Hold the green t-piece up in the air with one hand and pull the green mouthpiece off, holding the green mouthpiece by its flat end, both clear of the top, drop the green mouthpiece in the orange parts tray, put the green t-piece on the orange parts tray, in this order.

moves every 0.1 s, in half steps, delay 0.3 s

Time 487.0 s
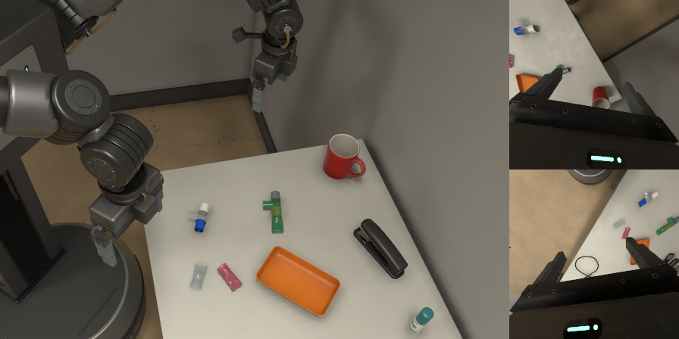C553 R467689358500600500550500587110e402599346 L527709465500600500550500587110e491624513

hold
Le495490495
Le486474486
Le478462479
Le477458475
Le475458473
L498498500500502500460e477462471
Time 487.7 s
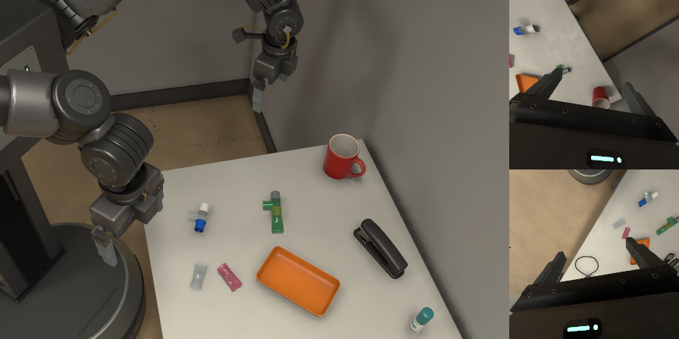C553 R468689358500600500550500587110e402599346 L527709465500600500550500587110e490622512

L499502506500514496460e485480490
L500506514503528490460e498504516
L501514526506550485462e509528545
L504518535509568479500e515544564
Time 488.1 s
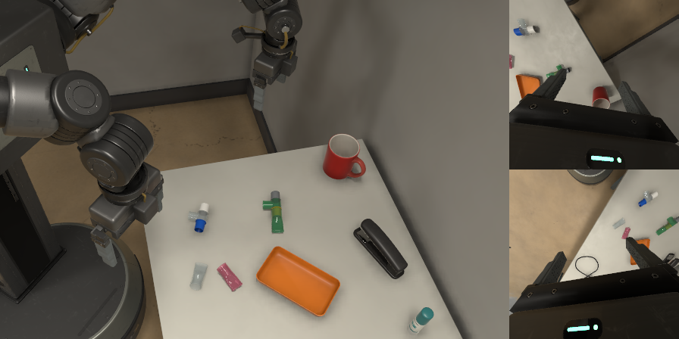C553 R467689358500600500550500587110e402599346 L527709465500600500551500586089e485614506

L503520539511578477500e506540567
L503518539511578475500e493528560
L502516536511578475500e483518558
L500516534511580475500e480522564
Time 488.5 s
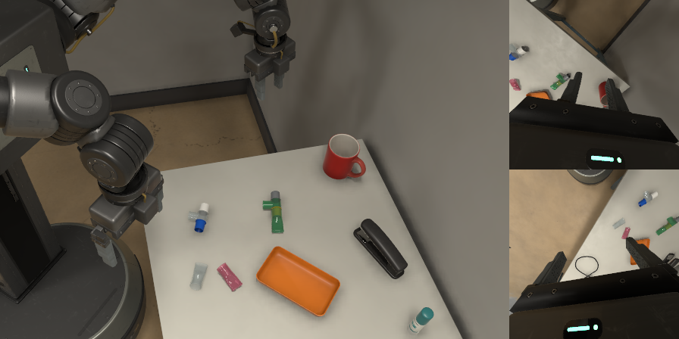C553 R468689358500600500550500587110e402599346 L527712470512599502578489562044e486618513

L500516532511580475500e478524566
L502518534511578477500e475534574
L502518534511578477500
L500520534511580475500
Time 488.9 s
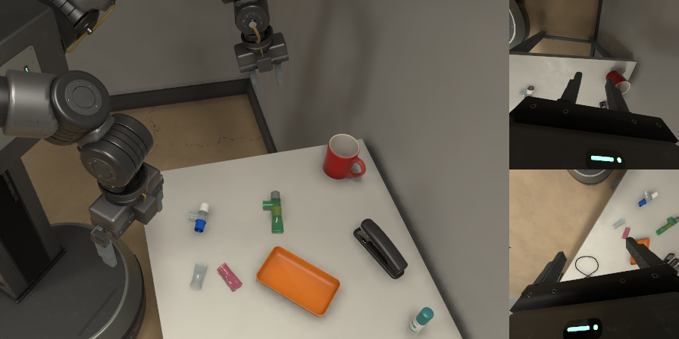C553 R467689358500600500550500587110e402599346 L528716477529596499595471511044e483623526

L498518532511580475500
L496516532511578475500
L497514526510564481500
L498512516508544487500
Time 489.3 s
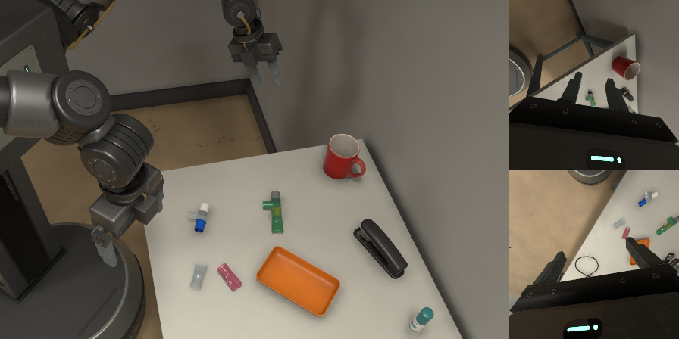C553 R468689358500600500550500587110e402599346 L528719484541590486581458459044e477632543

L499508512505532491500
L499506510505530491500e485576528
L499506508505528491500e483550522
L497510510507536489500
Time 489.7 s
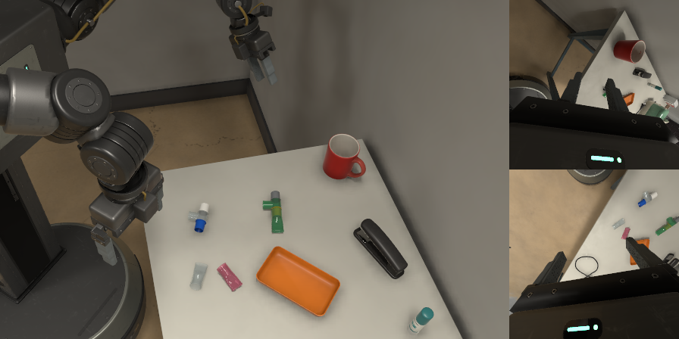C553 R467688358500600500550500587110e402599346 L527722489543586474553453429044e470652559

L493516507510554483500
L491526495515564480500
L486536462520562480500
L487542436522548482500
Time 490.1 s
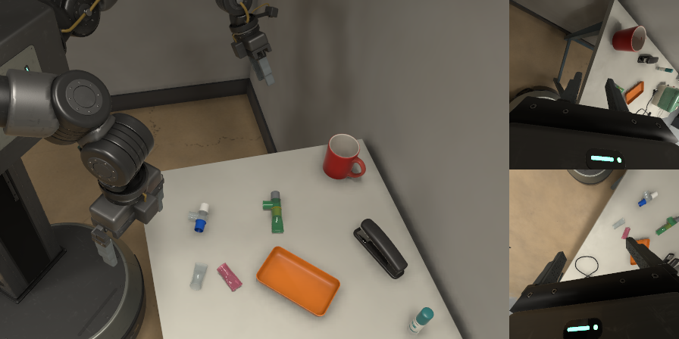C553 R468689358500600500550500587110e402599346 L527724490542584467531453417044e466662563

L491534437520526488500e581662449
L496524449513508493500e572632438
L497512453510500497500e563568443
L493512455508498497500e555518446
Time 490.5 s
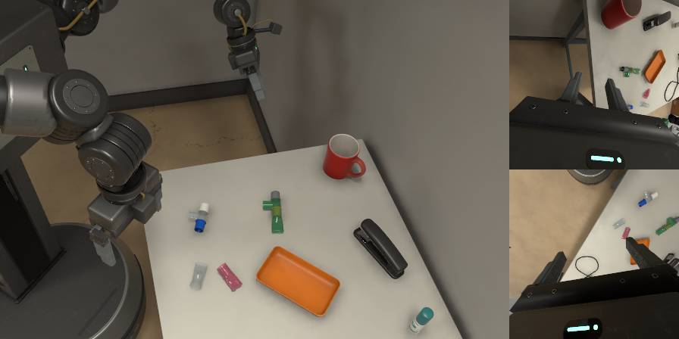C553 R467688358500600500550500587110e402599346 L525731482539584463491463407044e468670563

L493510455508498497500e550486452
R504504500504506500500 L495514453508496497500e550472450
R514508504506512499500 L496516451508496497500e553464440
R517510506506516499500 L496516451510494499500e556460432
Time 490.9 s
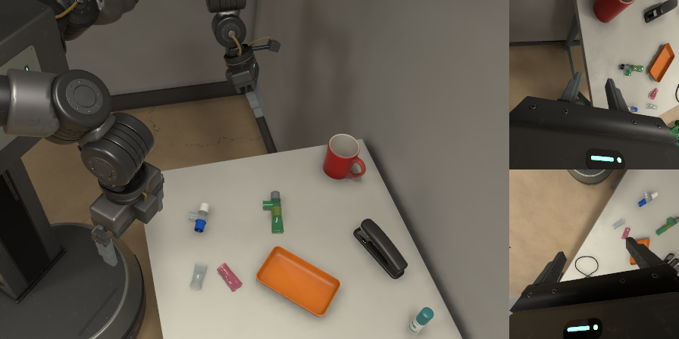C553 R467688358500600500550500587110e402599346 L524734473541585468489470405044e481687552

R515510506506516499500 L496514449510494499500e557454428
R525516509512526497500e509506489 L494518433512494497500e565444397
R539528515519540496500e529540461 L490526414515492496500e574432354
R552532516523550497500e539556444 L490530398519490496500e573424311
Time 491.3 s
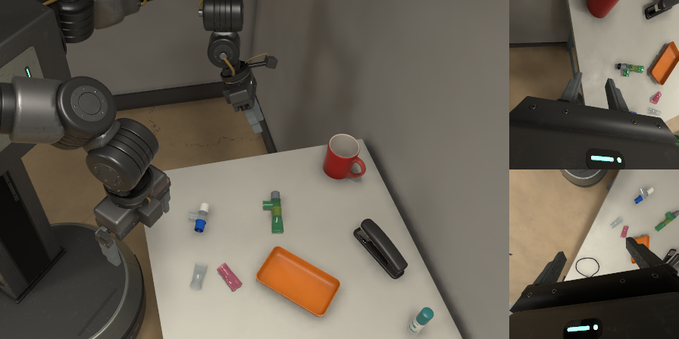C553 R470690359501600503556497583110e404601345 L524737463543587475492476403044e492681541

R559538515525554497500 L491532390521488494500e555428289
R561536515525556497500 L491534390521488494500e530436284
R558534521525556495500 L490536394519490494500e503444289
R552528522523550495500 L496538415517492496500e488464327
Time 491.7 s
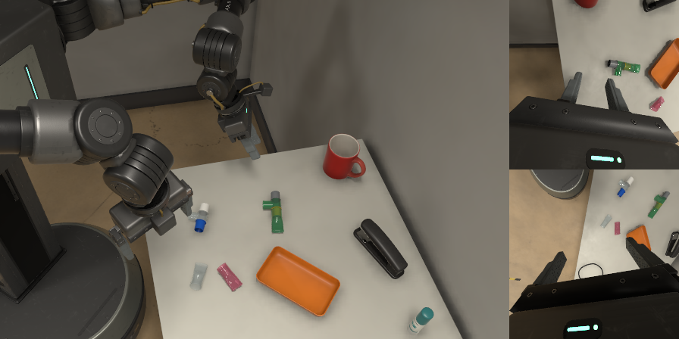C553 R478695363505599515577487563110e409607338 L522742446546588487497486401044e506668515

R542524517519540496500 L507540444510494497500e485484387
R529516511512528497500 L509534471e491500443
R515508508
L500504500500500500500
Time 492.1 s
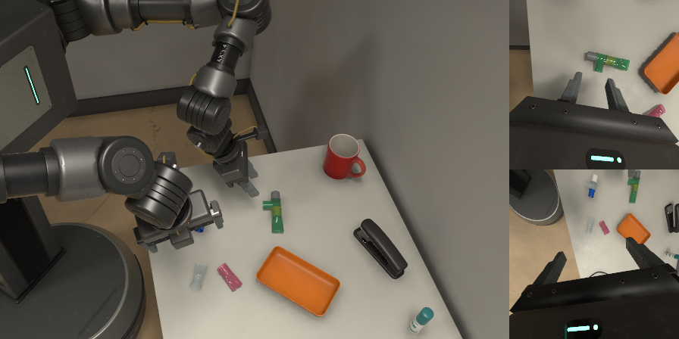C553 R489702366514595527593478529110e416618330 L522749427550587501504499400044e509657474

L498498502
hold
hold
R500500498 L502504500
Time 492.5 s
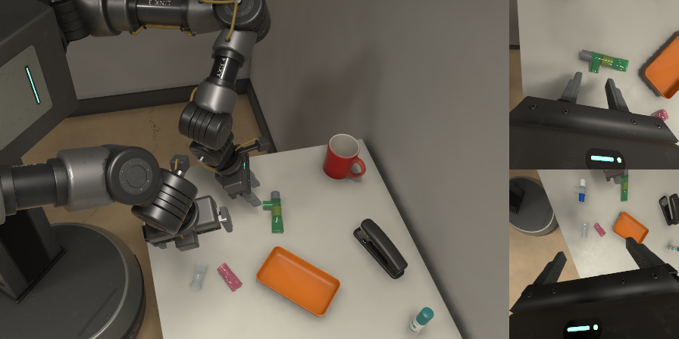C553 R492703367517594529595476519110e418622327 L523753424550587502505500400044e508657467

L510516501
L518532502
L522542501500502500500
L524544501
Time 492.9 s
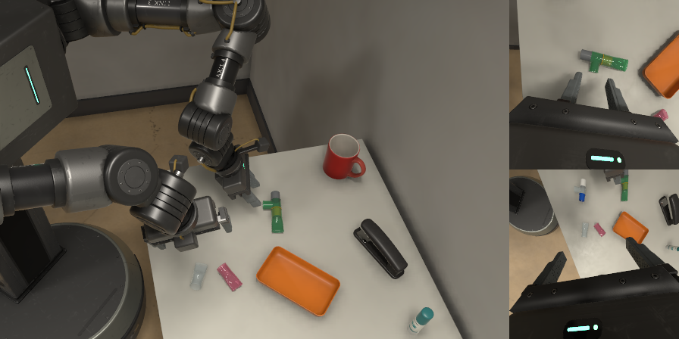C553 R492703367518594529595476519110e418622327 L523753424550587502505500400044e508657467

L524538499
L518532500
L510518501
hold
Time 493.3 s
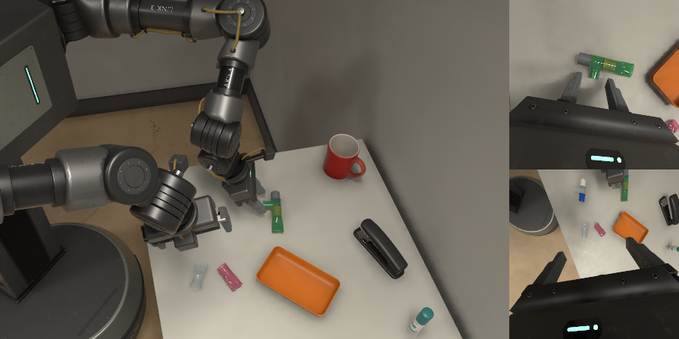C553 R492703367518594529595476520110e417622327 L528761424550587502504500400044e510663468

hold
hold
hold
L500500500500500500460
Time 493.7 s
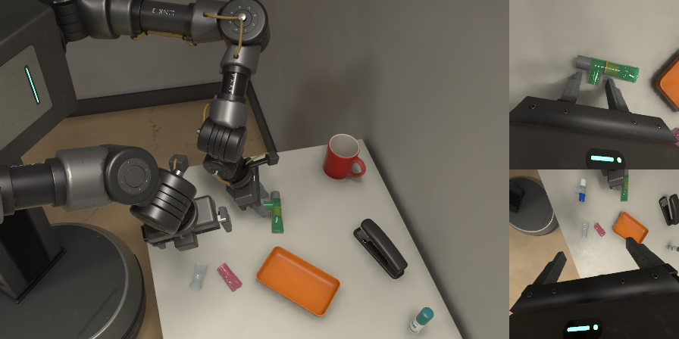C553 R492703367518594529595476520110e417622327 L530765424550587502504500400044e510667468

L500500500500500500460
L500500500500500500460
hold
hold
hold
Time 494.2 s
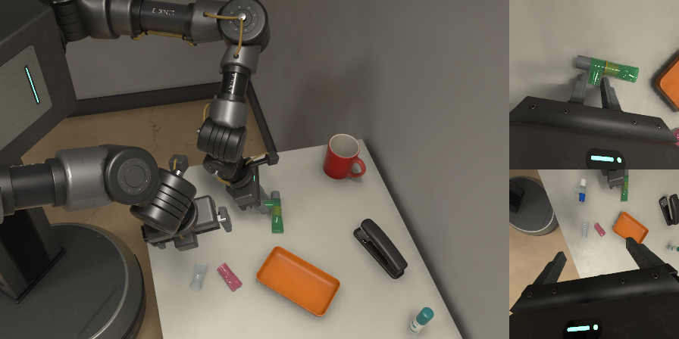C553 R492703367518594529595476520110e417622327 L530765424550587502504500400022e510667468

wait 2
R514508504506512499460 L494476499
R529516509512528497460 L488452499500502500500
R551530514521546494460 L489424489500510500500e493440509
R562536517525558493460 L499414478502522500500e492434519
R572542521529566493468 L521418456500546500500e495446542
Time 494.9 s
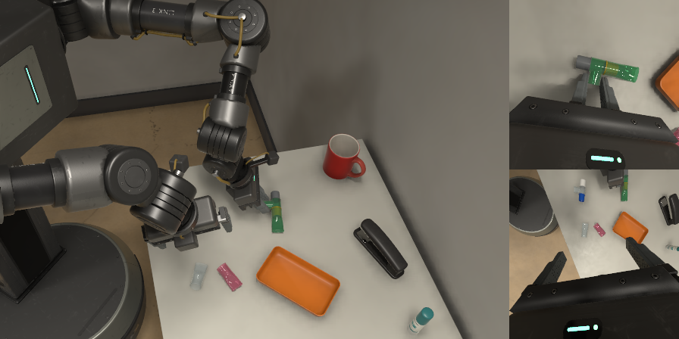C553 R492704367519594530595476517110e418623327 L530763425550587502504500400022e510666469

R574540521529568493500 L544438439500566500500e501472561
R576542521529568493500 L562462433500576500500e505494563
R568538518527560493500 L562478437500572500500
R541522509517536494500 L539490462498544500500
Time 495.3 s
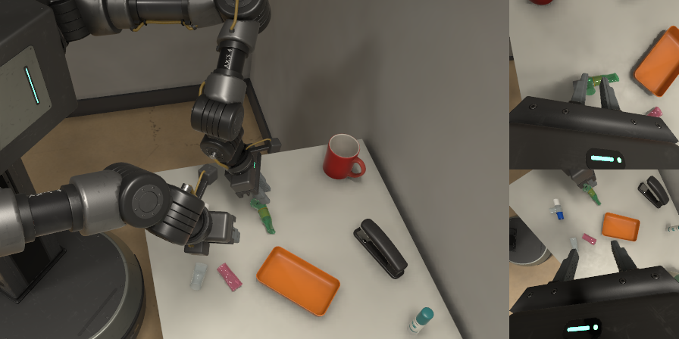C553 R504710371534587535594473478053e423634323 L530748420550587494488500401019e509655473

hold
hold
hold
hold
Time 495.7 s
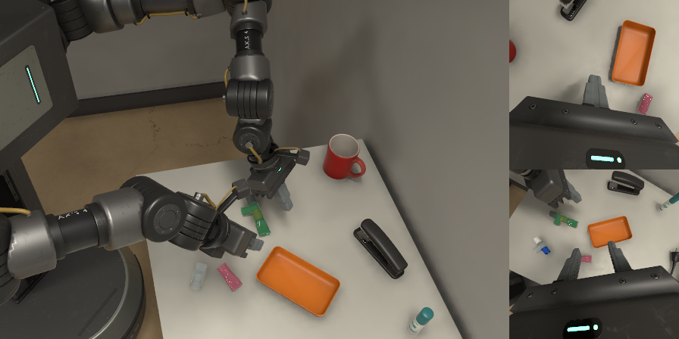C553 R517718375549580533577478440050e428646322 L541742409542587474447500415000e509654482

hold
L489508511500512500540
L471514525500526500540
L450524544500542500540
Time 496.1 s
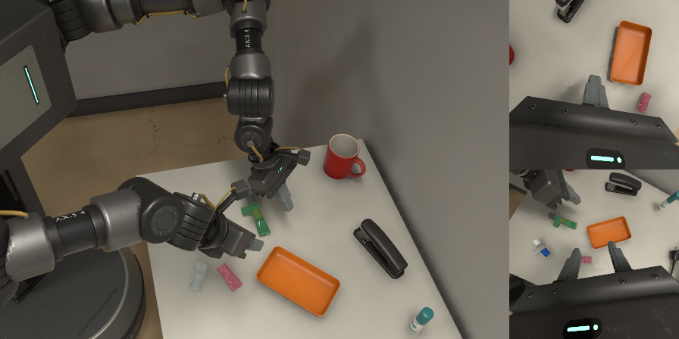C553 R516717374551580533576477439050e428646322 L540742409542586473446500416000e509655483

L437530557500554500540
L428536564500560500537
L428536564500562502500
L440530551500552502500e484526581
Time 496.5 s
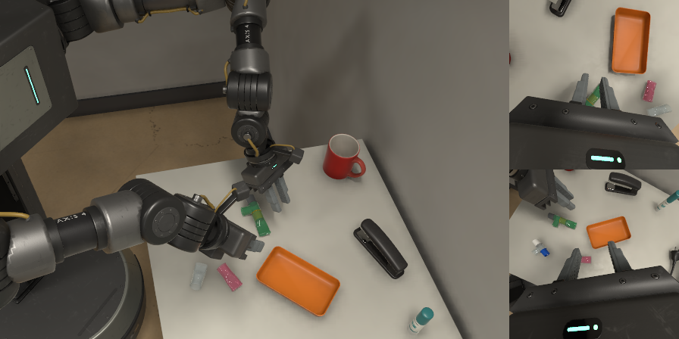C553 R516717374550580533576477439050e428646322 L535745413538586467433500425029e509657491

L457522537500538500500e485512557
L476512519500520500500e492510529
Le497506512
hold
